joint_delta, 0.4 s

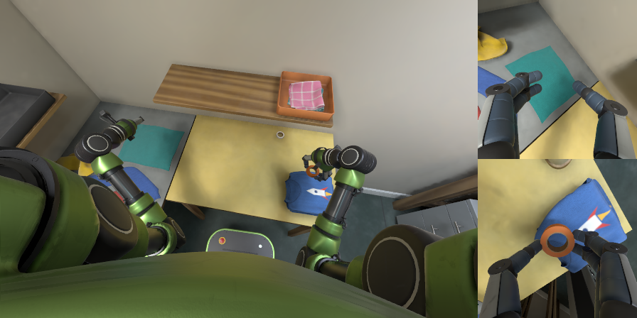R joints 16 -6 127 35 -97 124, 438 -260 168, 5 -4 -100, -64 -77 -1, 42, tips 0 -30 145, 12 30 147, -12 28 146. L joints 47 -1 126 50 -79 88, 488 503 269, 59 40 -71, 70 -69 20, 47, tips 0 33 145, 12 -31 146, -12 -32 147. Torso joints 663. Base. Camera 95 9 869, 45 6 -89, 13 -99 0

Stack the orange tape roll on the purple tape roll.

R576597407521465459485t500512497i500488498m500489497 Lt500500500i500500500m500500500 B500500500
